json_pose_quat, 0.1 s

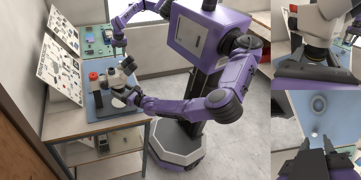R 350 -357 954, 3 -1 -100, 97 -25 3, 48. L 496 -53 970, 42 -91 0, -91 -42 0, 71. Base. Camera 739 575 1607, -34 -63 -70, -88 48 0
{"right": {"position": [0.350, -0.357, 0.954], "rotation": [0.013, 0.791, 0.611, 0.006], "gripper": 0.048}, "left": {"position": [0.496, -0.053, 0.970], "rotation": [0.381, 0.595, -0.382, 0.595], "gripper": 0.071}, "base": [0.000, 0.000, 0.000]}

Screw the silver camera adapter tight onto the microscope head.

{"right": {"position": [0.343, -0.364, 0.926], "rotation": [0.000, 0.790, 0.613, 0.001]}, "left": {"gripper": 0.061}}
